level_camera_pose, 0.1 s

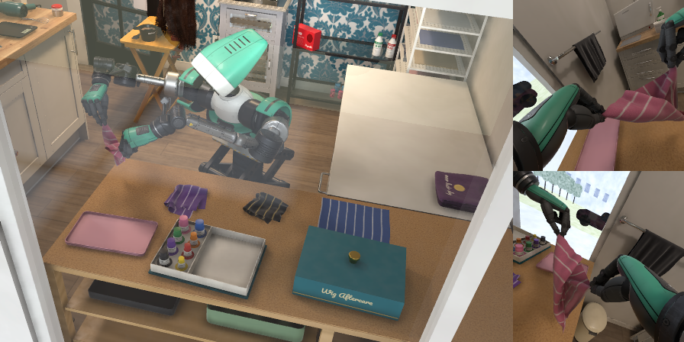R -483 938 1527, 17 91 -37, -26 -32 -91, 0, tips 17 42 125, 24 49 125, 8 47 126, -10 43 56, -22 42 51. L -358 939 1347, -36 92 12, 89 31 34, 0, tips 14 -43 125, 23 -50 126, 4 -45 124, -10 -43 56, -22 -41 51. Base. Camera 1993, 4 59 81, 100 -7 0
R379734632517591463474468409000t500500500i500500500m500500500r500500500l500500500 L411735587464592512589531534000t500500500i500500500m500500500r500500500l500500500 B500500500

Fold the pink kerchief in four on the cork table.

R378731627518591462475466409000t500521491i497491496m497491494 L413731586459590510584533544000t503477491i497512495m501507496
